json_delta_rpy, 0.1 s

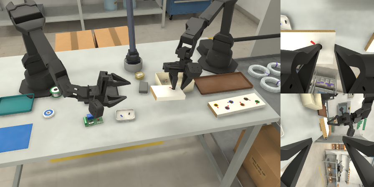R 396 -97 1023, -8 97 -24, 4 24 97, 66. L 368 118 978, 18 -15 -97, 2 99 -15, 28. Camera 1032 -176 1562, -74 15 -65, 20 98 0

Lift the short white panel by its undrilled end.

{"right": {"position": {"x": 0.9, "y": 0.7, "z": -0.2}}, "left": {"position": {"x": -3.3, "y": -11.6, "z": 1.7}, "rotation": {"roll": -0.8, "pitch": -0.2, "yaw": -0.2}, "grip": 0.27}}
